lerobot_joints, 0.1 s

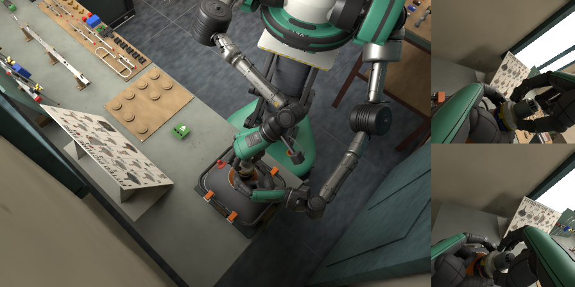R joints 110 3 -105 72 75 -98 116, 558 13 270, 0 0 -100, 65 -76 0, 34, tips 13 22 124, 24 70 125, 6 72 125, -10 41 62, -22 40 56. L joints 57 19 -39 51 120 -76 7, 559 18 235, -61 -79 -9, -79 59 18, 44, tips 14 -18 124, 23 -77 126, 7 -78 125, -10 -43 56, -23 -42 50. Torso joints 267. Base. Camera 932 95 1152, -40 -19 -90, -42 91 0
{"right_j1.pos": 110.1, "right_j2.pos": 2.5, "right_j3.pos": -104.9, "right_j4.pos": 72.5, "right_j5.pos": 75.2, "right_j6.pos": -98.0, "right_j7.pos": 116.4, "right_grip.pos": 35, "right_thumb_x.pos": 12.6, "right_thumb_y.pos": 22.5, "right_thumb_z.pos": 123.9, "right_index_x.pos": 23.9, "right_index_y.pos": 70.5, "right_index_z.pos": 125.5, "right_middle_x.pos": 6.5, "right_middle_y.pos": 72.0, "right_middle_z.pos": 125.2, "right_ring_x.pos": -9.6, "right_ring_y.pos": 40.8, "right_ring_z.pos": 62.0, "right_little_x.pos": -22.1, "right_little_y.pos": 39.6, "right_little_z.pos": 56.0, "left_j1.pos": 57.0, "left_j2.pos": 19.3, "left_j3.pos": -39.5, "left_j4.pos": 50.7, "left_j5.pos": 120.4, "left_j6.pos": -76.2, "left_j7.pos": 7.5, "left_grip.pos": 46, "left_thumb_x.pos": 14.2, "left_thumb_y.pos": -18.2, "left_thumb_z.pos": 123.9, "left_index_x.pos": 23.3, "left_index_y.pos": -77.4, "left_index_z.pos": 125.8, "left_middle_x.pos": 7.1, "left_middle_y.pos": -77.9, "left_middle_z.pos": 125.0, "left_ring_x.pos": -9.8, "left_ring_y.pos": -43.4, "left_ring_z.pos": 55.6, "left_little_x.pos": -23.3, "left_little_y.pos": -41.9, "left_little_z.pos": 50.4, "t1.pos": 266.9, "forward.pos": 0.0, "left.pos": 0.0, "turn_left.pos": 0.0}

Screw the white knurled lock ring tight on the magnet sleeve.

{"right_j1.pos": 109.5, "right_j2.pos": 2.2, "right_j3.pos": -105.6, "right_j4.pos": 72.3, "right_j5.pos": 74.9, "right_j6.pos": -97.6, "right_j7.pos": 116.7, "right_grip.pos": 33, "right_thumb_x.pos": 15.1, "right_thumb_y.pos": 23.9, "right_thumb_z.pos": 124.3, "right_index_x.pos": 23.6, "right_index_y.pos": 69.2, "right_index_z.pos": 124.7, "right_middle_x.pos": 6.5, "right_middle_y.pos": 71.1, "right_middle_z.pos": 125.3, "right_ring_x.pos": -10.0, "right_ring_y.pos": 40.8, "right_ring_z.pos": 63.5, "right_little_x.pos": -21.3, "right_little_y.pos": 39.2, "right_little_z.pos": 56.7, "left_j1.pos": 57.2, "left_j2.pos": 19.4, "left_j3.pos": -39.6, "left_j4.pos": 50.8, "left_j5.pos": 120.4, "left_j6.pos": -76.2, "left_j7.pos": 7.9, "left_grip.pos": 31, "left_thumb_x.pos": 20.2, "left_thumb_y.pos": -35.7, "left_thumb_z.pos": 120.8, "left_index_x.pos": 22.1, "left_index_y.pos": -67.2, "left_index_z.pos": 124.3, "left_middle_x.pos": 6.2, "left_middle_y.pos": -64.8, "left_middle_z.pos": 121.3, "left_ring_x.pos": -10.4, "left_ring_y.pos": -42.7, "left_ring_z.pos": 55.7, "left_little_x.pos": -21.4, "left_little_y.pos": -41.2, "left_little_z.pos": 50.9, "t1.pos": 266.5, "forward.pos": 0.0, "left.pos": 0.0, "turn_left.pos": 0.0}
